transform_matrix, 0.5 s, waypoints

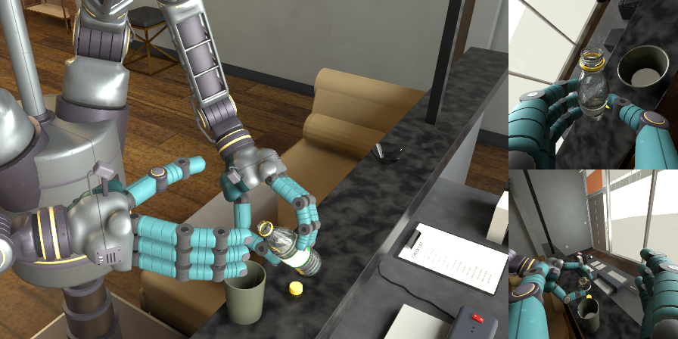R 625 -113 344, 56 83 -7, 82 -56 -12, 202, tips 0 -119 232, 37 116 235, 0 116 235, -37 116 235. L 669 93 131, 73 -24 -64, -66 -48 -58, 55, tips 0 42 231, 37 -36 234, 0 -42 234, -37 -37 234. Camera 1086 -665 874, -47 70 -54, 83 56 0
right matrix: 0.135 0.817 0.561 0.625 -0.011 -0.565 0.825 -0.113 0.991 -0.117 -0.067 0.344; gripper: 0.202; thumb: 0.000 -0.119 0.232; index: 0.037 0.116 0.235; middle: 0.000 0.116 0.235; ring: -0.037 0.116 0.235
left matrix: 0.168 -0.661 0.731 0.669 -0.846 -0.477 -0.237 0.093 0.505 -0.579 -0.640 0.131; gripper: 0.055; thumb: 0.000 0.042 0.231; index: 0.037 -0.036 0.234; middle: 0.000 -0.042 0.234; ring: -0.037 -0.037 0.234

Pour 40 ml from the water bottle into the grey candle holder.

right matrix: 0.134 0.817 0.560 0.626 -0.011 -0.564 0.826 -0.113 0.991 -0.116 -0.067 0.344
left matrix: 0.264 -0.625 0.734 0.658 -0.763 -0.601 -0.238 0.094 0.590 -0.498 -0.636 0.139; gripper: 0.041; thumb: 0.000 0.017 0.223; index: 0.037 -0.020 0.230; middle: 0.000 -0.028 0.231; ring: -0.037 -0.023 0.230
